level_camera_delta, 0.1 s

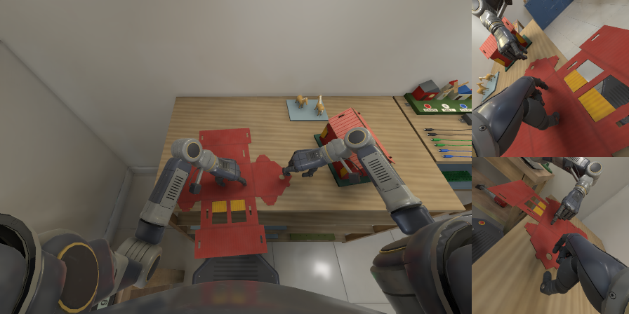R 216 626 309, -14 99 -1, -99 -14 -2, 28, tips 16 17 107, 16 76 107, 6 43 74, -10 40 66, -21 39 60. L -26 643 284, 0 100 1, -100 0 0, 34, tips 16 -25 123, 15 -104 123, 6 -43 73, -9 -40 65, -21 -39 60. Base. Head 0 58. Camera 1509, 0 85 53, 100 0 0

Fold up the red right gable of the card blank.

R499500502500500500500t500500500m500500499r500500499l500500500 L494516499499500500542t500547496i500507503m500500501r500500501l500500500 B500500500 E500500
